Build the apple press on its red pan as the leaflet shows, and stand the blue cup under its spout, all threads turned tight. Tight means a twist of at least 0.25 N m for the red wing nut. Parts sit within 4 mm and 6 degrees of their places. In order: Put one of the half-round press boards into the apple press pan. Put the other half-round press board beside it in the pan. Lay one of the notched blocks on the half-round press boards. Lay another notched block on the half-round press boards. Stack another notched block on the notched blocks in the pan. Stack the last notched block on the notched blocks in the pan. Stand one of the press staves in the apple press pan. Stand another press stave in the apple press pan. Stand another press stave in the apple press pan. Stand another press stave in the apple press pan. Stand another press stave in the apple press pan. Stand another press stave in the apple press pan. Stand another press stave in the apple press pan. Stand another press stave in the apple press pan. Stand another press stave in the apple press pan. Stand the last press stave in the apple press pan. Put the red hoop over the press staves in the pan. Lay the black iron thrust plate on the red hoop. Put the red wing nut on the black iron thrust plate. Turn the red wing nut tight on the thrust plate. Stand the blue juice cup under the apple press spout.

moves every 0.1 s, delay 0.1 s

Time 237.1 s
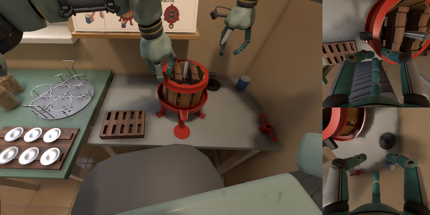C551 R568575384500600501575499566053t500466646i530517646m470517647e597521319 L496570345519597513585478548018t500523647i511492644m489492643e420514304 E489551

R508577520502493499500 L423479482t500504499i510496502m490496502
R509577523502492498500 L420479484499500501500i509496502m492496502
R509575525501493499500 L420480485m495498501
R508566525501494499500 L420479486m497499501
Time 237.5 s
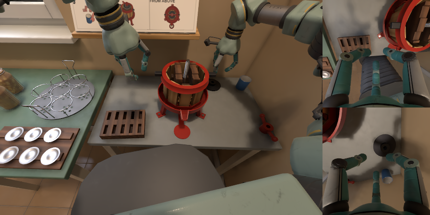C551 R572601391502600503569497572053t500466646i530517646m470517647e596535325 L472563339519597513585478548035t500527646i521487646m479487645e399511293 E489551

R507552523501495499500 L420478486499500502500
R504532515 L419477486498500502500
L419477486
L420478488498500502500
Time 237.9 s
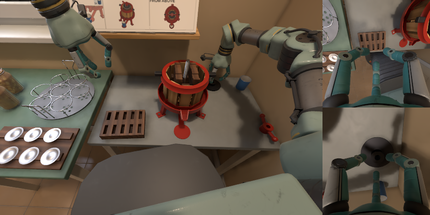C551 R574618398502600503565496576053t500466646i530517646m470517647e590545329 L445556335517598511585480549037t500527646i522487646m477487646e384510278 E489551

L422479490
L431483493499500503500
L444487496499500503500
L465492498
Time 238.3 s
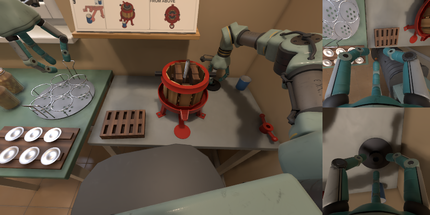C551 R574619399503600503565496576053t500466646i530517646m470517647e590545330 L420550332516598510585482549037t500527646i522487646m477487646e376509267 E489551

L483495499
hold
hold
hold
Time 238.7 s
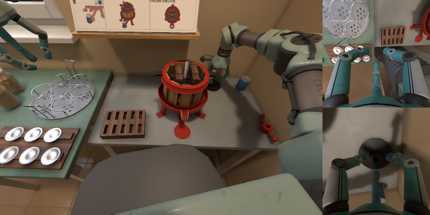C551 R574619399503600503565496576053t500466646i530517646m470517647e590545329 L413548332514599509586483549037t500527646i522487646m477487646e375509265 E489551

hold
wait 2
R500497499 L501499499
hold
hold
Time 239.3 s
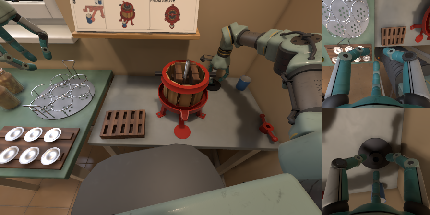C551 R574618399503600503565496576053t500466646i530517646m470517647e590545329 L414548332514599509586484549037t500527646i522487646m477487646e375509265 E489551

hold
R499507498
R499514498501500501500
R499520498
R500519499
